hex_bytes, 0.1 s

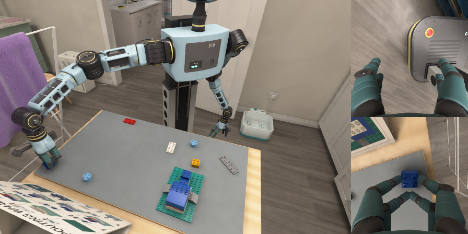R -492 638 499, -1 100 -1, -81 0 59, 25, tips 19 -20 130, 19 21 131, -19 5 126, -19 -5 126. L 363 1031 1076, -16 98 -7, -89 -17 -42, 112, tips 19 66 131, 19 -66 131, -19 -66 131, -19 66 131. Base. Camera 1499, 2 62 78, 100 -3 0

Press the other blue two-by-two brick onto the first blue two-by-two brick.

77871D7908007FF86FE8F800800800800800800800800800800800800800800800800800800000800800800800800800800800800800800800800800800
